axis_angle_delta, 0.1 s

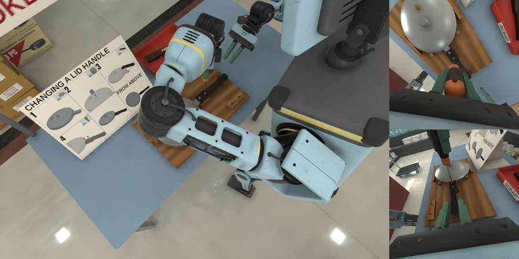R 380 -102 127, 13 83 -54, 99 -15 0, 20. L 400 42 196, 0 1 -100, 48 -88 -1, 33. Base. Camera 147 487 952, 20 -29 -94, -83 -56 0

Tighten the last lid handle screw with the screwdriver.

right position: 0.0 0.0 0.0
left position: 0.0 0.0 -0.7; rotation: 0.02 0.01 1.00 3.8; gripper: 0.0
base: 0.0 0.0 0.0
